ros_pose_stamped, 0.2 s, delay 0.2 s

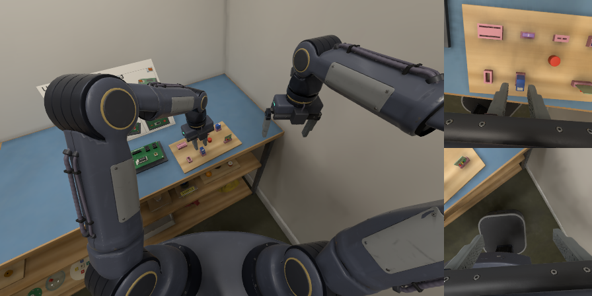R 403 -191 251, 0 0 -100, 0 -100 0, 110. L 496 85 74, -1 0 -100, 53 -85 -1, 30. Camera 47 -1 651, 60 0 -80, -1 -100 0
right_pose: {position: {x: 0.4030, y: -0.1906, z: 0.2514}, orientation: {x: -1.000, y: 0.000, z: 0.001, w: 0.000}}
right_gripper: {position: 0.1100}
left_pose: {position: {x: 0.4965, y: 0.0846, z: 0.0738}, orientation: {x: -0.961, y: -0.275, z: 0.005, w: 0.001}}
left_gripper: {position: 0.0298}

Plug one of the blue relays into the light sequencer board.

right_pose: {position: {x: 0.4031, y: -0.1903, z: 0.2514}, orientation: {x: -1.000, y: 0.000, z: 0.001, w: 0.000}}
left_pose: {position: {x: 0.4976, y: 0.0793, z: 0.0710}, orientation: {x: -0.961, y: -0.275, z: 0.000, w: 0.001}}
